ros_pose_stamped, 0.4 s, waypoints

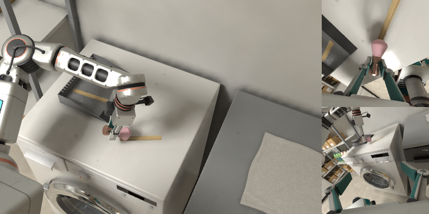R 471 -61 916, 22 93 -31, 92 -30 -24, 144. L 529 392 915, -25 14 -96, -17 -98 -10, 27. Camera 413 -298 1952, 24 56 -79, 94 -35 3
right_pose: {position: {x: 0.4708, y: -0.0606, z: 0.9164}, orientation: {x: -0.693, y: -0.417, z: -0.411, w: 0.420}}
right_gripper: {position: 0.1439}
left_pose: {position: {x: 0.5286, y: 0.3921, z: 0.9151}, orientation: {x: -0.986, y: 0.077, z: 0.131, w: 0.063}}
left_gripper: {position: 0.0269}

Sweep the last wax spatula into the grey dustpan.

right_pose: {position: {x: 0.4706, y: -0.0606, z: 0.9163}, orientation: {x: -0.693, y: -0.417, z: -0.411, w: 0.420}}
right_gripper: {position: 0.1440}
left_pose: {position: {x: 0.5475, y: 0.3630, z: 0.9100}, orientation: {x: -0.969, y: -0.244, z: -0.022, w: -0.015}}
left_gripper: {position: 0.0000}
